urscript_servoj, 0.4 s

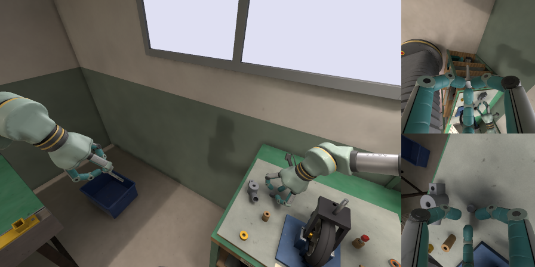R joints 97 51 -125 100 -96 48 -30, 520 -256 46, 16 30 -94, -46 -82 -34, 28, tips 0 -22 133, 19 11 132, -19 11 133. L joints 67 71 -49 123 -121 105 32, 436 311 231, 28 -27 -92, 94 29 19, 12, tips 0 14 132, 13 -7 132, -12 -6 132. Torso joints 425. Base. Camera 113 6 615, 80 5 -60, 6 -100 0
servoj([1.7011, 0.8881, -2.1750, 1.7378, -1.6687, 0.8422, -0.5293]) # right
rq_move(205) # right
set_thumb([0.000, -0.022, 0.133]) # right
set_index([0.019, 0.011, 0.132]) # right
set_middle([-0.019, 0.011, 0.133]) # right
servoj([1.1649, 1.2437, -0.8506, 2.1501, -2.1133, 1.8386, 0.5540]) # left
rq_move(233) # left
set_thumb([0.000, 0.014, 0.132]) # left
set_index([0.013, -0.007, 0.132]) # left
set_middle([-0.012, -0.006, 0.132]) # left
set_torso([0.425])
set_base([0.000, 0.000, 0.0000])

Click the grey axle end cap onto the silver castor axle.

servoj([1.6365, 0.8568, -2.1652, 1.6789, -1.6658, 0.8002, -0.5278]) # right
set_middle([-0.019, 0.011, 0.132]) # right
rq_move(255) # left
set_thumb([0.000, 0.000, 0.120]) # left
set_index([-0.001, 0.003, 0.121]) # left
set_middle([0.002, 0.004, 0.120]) # left
set_base([0.000, 0.000, 0.0006])
